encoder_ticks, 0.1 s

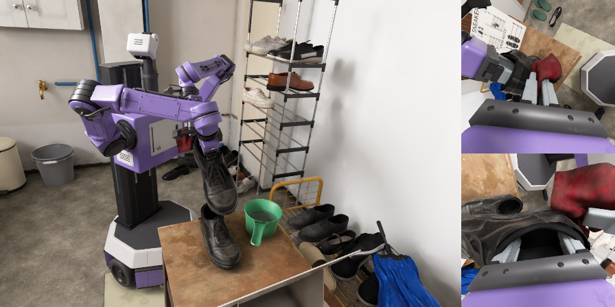R joints 150 31 35 87 28 -107 5, 448 -144 864, -31 47 -82, -73 44 53, 75. L joints 146 11 81 97 105 76 -46, 367 -133 914, 36 -35 -86, -85 25 -46, 11. Torso joints 419. Base. Camera 951 -834 1277, -46 77 -43, 84 54 6
3759,2400,2443,3041,2362,836,2099,75,3715,2169,2974,3149,3244,2913,1528,11,419,0,0,2048

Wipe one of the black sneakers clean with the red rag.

3762,2401,2442,3042,2361,837,2100,94,3702,2244,2956,3181,3235,2921,1479,6,419,0,0,2048
